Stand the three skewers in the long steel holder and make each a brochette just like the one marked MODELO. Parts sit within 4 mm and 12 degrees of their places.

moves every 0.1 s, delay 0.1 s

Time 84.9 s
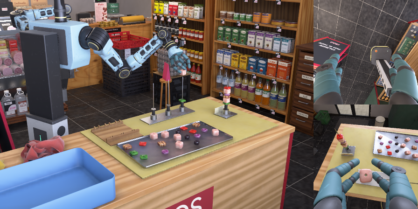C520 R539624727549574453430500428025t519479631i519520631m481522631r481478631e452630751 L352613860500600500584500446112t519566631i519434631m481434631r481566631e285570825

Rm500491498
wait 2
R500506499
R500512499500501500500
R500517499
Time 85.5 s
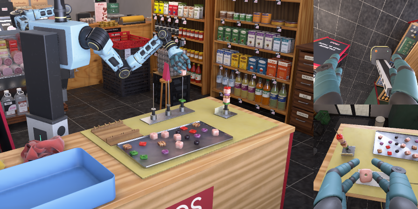C520 R539625727549574453430500428025t519479631i519520631m481522631r481479631e451631750 L352613860500600500584500446112t519566631i519434631m481434631r481566631e285570825

R500519499
R500526499
R500534499m500490497e488513490
R500546499
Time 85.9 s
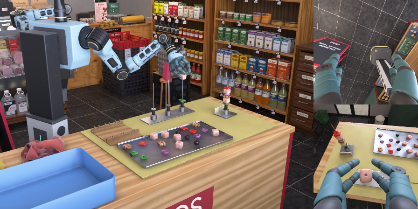C520 R539633727548573452430500429025t519479631i519520631m481522631r481479631e448634748 L352613860500600500584500446112t519566631i519434631m481434631r481566631e285570825

R499554498
R499557498
R499553498500500500500
R499541499r500510497
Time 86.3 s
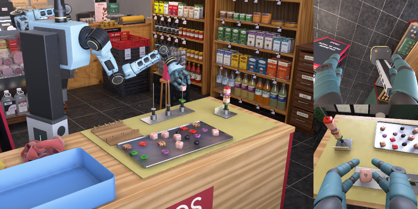C520 R539651727548573452430500429025t519479631i519520631m481521631r481478631e441639744 L352613860500600500584500446112t519566631i519434631m481434631r481566631e285570825

R499528499
R500515499
hold
Rm500490497
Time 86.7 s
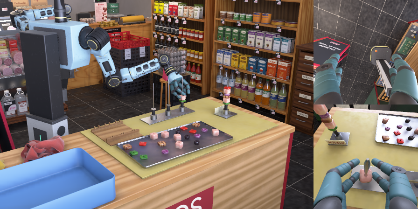C520 R539660727548573452430500429025t519479631i519520631m481521631r481479631e439640742 L352613860500600500584500446112t519566631i519434631m481434631r481566631e285570825

R500502499
hold
Rt500494500i500507500m500497498r500503498
Rt500492500i500509500m500500498r500500498
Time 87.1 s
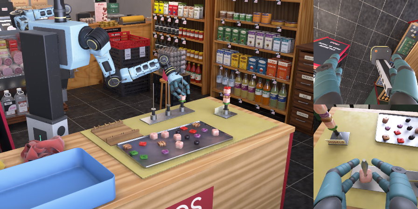C520 R539660727548573452430500429026t519479631i519521631m481521631r481479631e439640742 L352613860500600500584500446112t519566631i519434631m481434631r481566631e285570825

Ri500507500m500501498r500499498
Rm500502499r500498499
Rm500503500r500497500
Rm500504500r500497500
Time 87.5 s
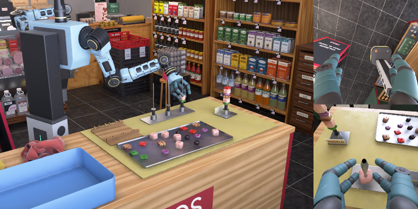C520 R539661727548573452430500429041t519471631i519528631m481523629r481476630e439640742 L352613860500600500584500446112t519566631i519434631m481434631r481566631e285570825

R500497499m500505501r500496501
R500490499r500496501
R500479499m500503501r500497501
R500463499
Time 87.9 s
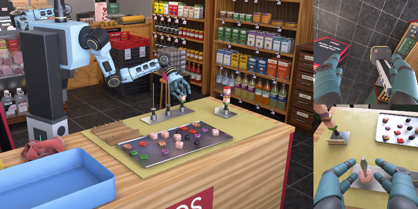C520 R539659727548573452430500429041t519471631i519529631m481528630r481472630e440640743 L352613860500600500584500446112t519566631i519434631m481434631r481566631e285570825

R500449499
R501440498e522486511
R500437497500499500500e525484510
R498442494500494500500
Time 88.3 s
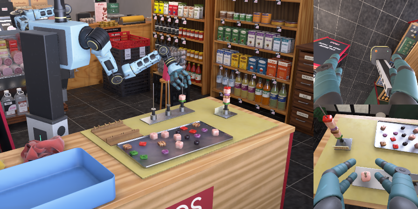C520 R539641727548573452430500429041t519471631i519529631m481529631r481471631e446636747 L352613860500600500584500446112t519566631i519434631m481434631r481566631e285570825

R496451488500488500500
R493465479500482500500
R491478470500480500500
R491492465500478500500
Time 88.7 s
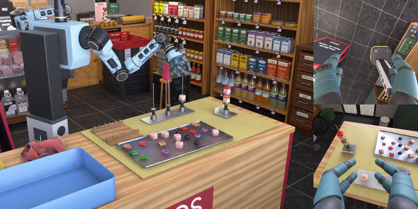C520 R538625723555574461442500419042t519471631i519529631m481529631r481471631e449635747 L352613860500600500584500446112t519566631i519434631m481434631r481566631e285570825

R493502464500478500500
R496510465500477500500
R498514467499477500500
R500516469500478500500
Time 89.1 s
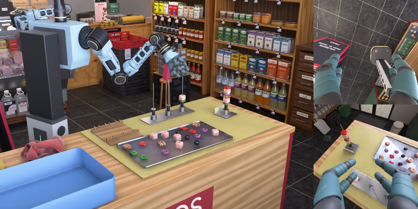C520 R536626712563574477466500406042t519471631i519529631m481529631r481471631e448639741 L352613860500600500584500446112t519566631i519434631m481434631r481566631e285570825

R501517471500478500500e502511476
R503518473500478500500
R504519475500477500500
R505520476500477500500
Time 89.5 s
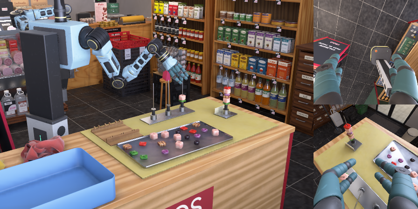C520 R537632703567574495493500400042t519471631i519529631m481529631r481471631e450642732 L352613860500600500584500446112t519566631i519434631m481434631r481566631e285570825

R506521477500477500500
R507521478501477499500
R507521479501477500500
R508522480501477500500
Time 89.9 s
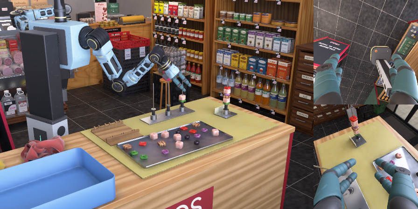C520 R539640695566574514521500402042t519471631i519529631m481529631r481471631e453643723 L352613860500600500584500446112t519566631i519434631m481434631r481566631e285570825

R509522480500478500500
R510523480500478499500
R511524481500478499500
R512525481500477500500
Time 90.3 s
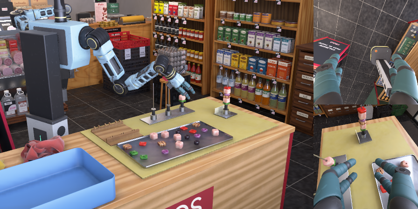C520 R542648689560574532547500412042t519471631i519529631m481529631r481471631e458643712 L352613860500600500584500446112t519566631i519434631m481434631r481566631e285570825

R513526482500477500500
R514527482501478500500
R515528482500478499500
R517531482500478499500
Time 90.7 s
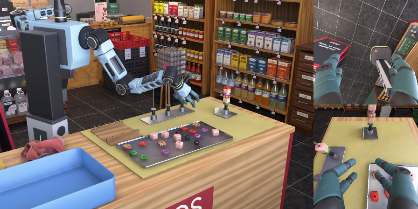C520 R547658684548573548569501428042t519471631i519529631m481529631r481471631e464639700 L352613860500600500584500446112t519566631i519434631m481434631r481566631e285570825

R518531483500480500500
R514527487500484500500
R509521492499489500500
R504513495
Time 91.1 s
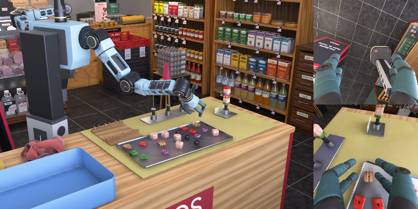C520 R553668679536573558584501446042t519471631i519529631m481529631r481471631e470630689 L352613860500600500584500446112t519566631i519434631m481434631r481566631e285570825

R502506498499498500500
hold
hold
hold
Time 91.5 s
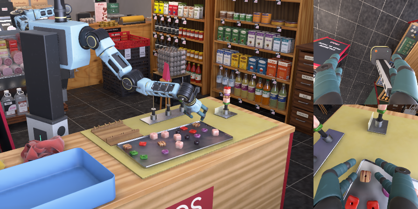C520 R554670678534573559586501449042t519471631i519529631m481529631r481471631e471629688 L352613860500600500584500446112t519566631i519434631m481434631r481566631e285570825

R499500499
hold
R499503499
R499508500500499499500
R499514500
R500519499499500499500
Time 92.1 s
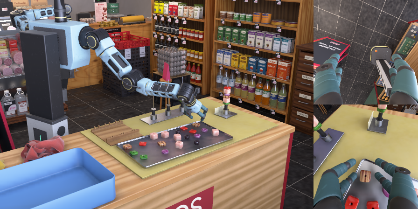C520 R554672678534573559586501450042t519471631i519529631m481529631r481471631e471629687 L352613860500600500584500446112t519566631i519434631m481434631r481566631e285570825

R499520499
R499517499
R499511499
hold
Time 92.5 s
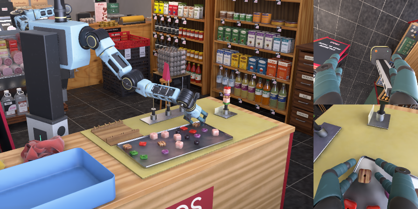C520 R554679678534574558586500449042t519471631i519529631m481529631r481471631e471629687 L352613860500600500584500446112t519566631i519434631m481434631r481566631e285570825

R499502500
hold
Rm500500501r500499501
Rr500498501
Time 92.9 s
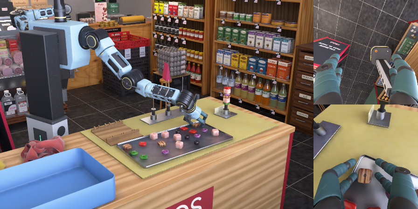C520 R554679678535574558586500449042t519471631i519529631m481529631r481472631e472629687 L352613860500600500584500446112t519566631i519434631m481434631r481566631e285570825

Rt500504500i500495500m500496500r500504500
Rm500495500r500504500
Rt500505500
Rt500504500i500496500m500495500r500504500
Rm500495500r500504500
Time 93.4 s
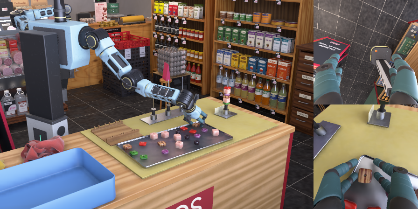C520 R554679678535574558586500449031t519476631i519524631m481526631r481473631e472629687 L352613860500600500584500446112t519566631i519434631m481434631r481566631e285570825

Ri500497500m500497500r500503500
Rt500505499i500492498m500491498r500509498
Ri500492498m500491498r500509498
R500497499t500505499i500493498m500491498r500509498
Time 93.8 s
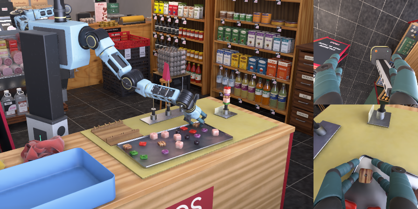C520 R554679678535574558586500449020t519481630i519517630m481523631r481476630e471629687 L352613860500600500584500446112t519566631i519434631m481434631r481566631e285570825

R500487499t500497501i500505502m500499501r500502501
R498474500501503500500i500507502
R494461502501509500500m500499500
R489457506500516500500r500503500
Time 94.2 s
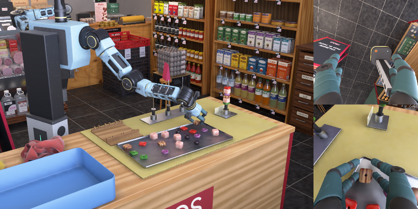C520 R554672678537574557584500446026t519479631i519521631m481524632r481476632e470631689 L352613860500600500584500446112t519566631i519434631m481434631r481566631e285570825

R484459510500520500500m500497499
R481464514501522500500
R480469516501523500500r500503499
R481473517501523500500m500497499r500504499
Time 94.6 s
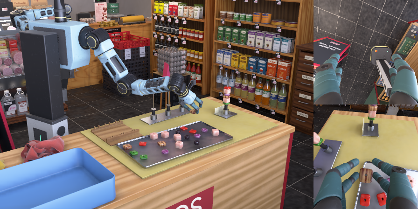C520 R549659682550574545568500426027t519478631i519522631m481523631r481477632e462640700 L352613860500600500584500446112t519566631i519434631m481434631r481566631e285570825

R482475518501523500500m500496499
R483477519501523500500
R484478519501523500500r500504499
R486479520500523500500
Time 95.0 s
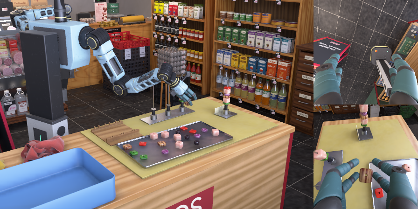C520 R543651688561574530545500410027t519478631i519522631m481523631r481477632e455644713 L352613860500600500584500446112t519566631i519434631m481434631r481566631e285570825

R487480520500522500500m500495499r500505499
R488480520500522500500
R489481520501523500500r500505498
R491481521501523500500m500495499
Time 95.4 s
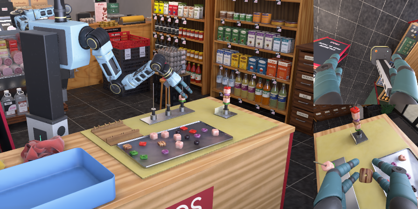C520 R539644695567574512519500402028t519478631i519522631m481523631r481477631e449644725 L352613860500600500584500446112t519566631i519434631m481434631r481566631e285570825

R492481522501523500500
R493481522500523500500m500494499
R494481523500523500500r500505499
R495481523500523500500
